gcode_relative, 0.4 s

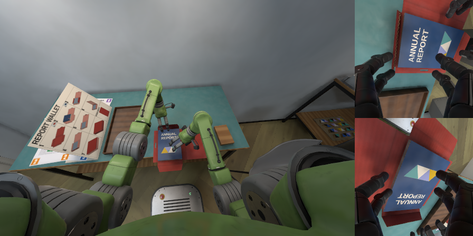R 379 -40 70, -5 42 -91, -43 81 40, 84, tips 18 -53 146, 18 48 147, -18 48 147, -18 -52 146. L 505 44 104, -29 -9 -95, -94 -16 30, 76, tips 19 46 147, 18 -46 147, -18 -45 147, -18 45 147. Base. Head -5 55. Camera 104 -7 746, 57 -5 -82, -9 -100 0

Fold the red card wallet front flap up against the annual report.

T1 G91 G1 X43.4 Y-40.9 Z4.0 A1.2 B-9.9 C12.3 S83.9
T2 G91 G1 X-2.9 Y25.8 Z14.6 A-3.0 B3.9 C13.9 S93.9
T2 M100 (thumb) 0.0 2.5 0.0
T2 M100 (index) 0.0 -2.4 0.0
T2 M100 (middle) 0.0 -2.8 0.1
T2 M100 (ring) 0.0 2.8 0.1
